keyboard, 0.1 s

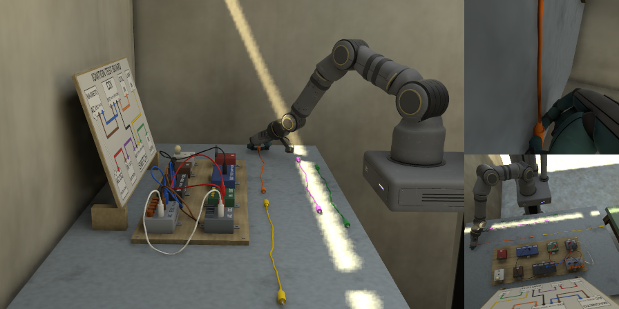R 99 467 1840, -1 65 76, -100 0 -1, 3, tips 15 27 91, 16 48 92, 5 36 56. Base. Camera 470, 0 26 97, 100 -1 0

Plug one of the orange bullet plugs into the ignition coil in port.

> r1 x3
